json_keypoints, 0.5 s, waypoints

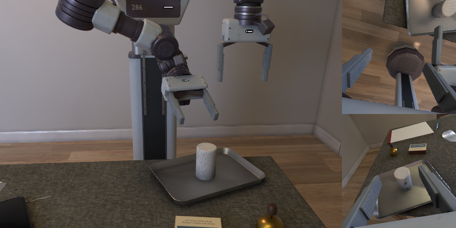R 550 96 127, 90 21 -38, 23 -97 0, 74. L 466 218 204, 0 0 -100, 0 -100 0, 104. Camera 1214 -17 388, -93 7 -35, 7 100 0
{"right": {"points": [441.9, 71.1, 172.8, 539.2, 142.0, 126.7, 560.4, 50.1, 126.6]}, "left": {"points": [466.2, 218.7, 323.7, 466.0, 156.5, 203.8, 465.9, 280.5, 203.6]}}

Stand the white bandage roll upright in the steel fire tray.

{"right": {"points": [431.3, 68.3, 197.0, 529.0, 139.2, 151.7, 550.1, 47.3, 151.7]}, "left": {"points": [466.2, 218.9, 323.3, 466.1, 156.9, 203.3, 466.1, 280.9, 203.3]}}
